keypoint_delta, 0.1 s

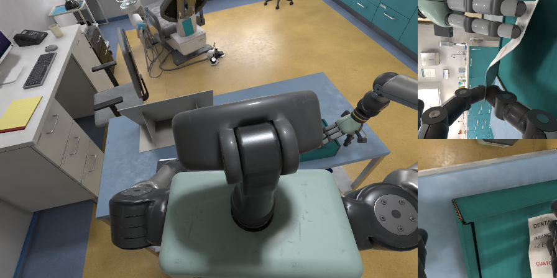R 415 815 568, -36 93 -5, -92 -37 -10, 126, tips 0 -76 145, 23 74 147, 0 74 147, -23 74 147. L 297 763 639, 96 21 19, -21 98 -5, 0, tips 0 6 145, 23 -89 140, 0 -7 146, -23 -79 145. Base. Camera 893, -10 78 61, 99 13 0

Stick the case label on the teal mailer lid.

R494510499499501500499500500t500500500i500500500m500499500r500500500 L500500496499505500501496500t500490495i500500500m500515493r500500500 B500500500
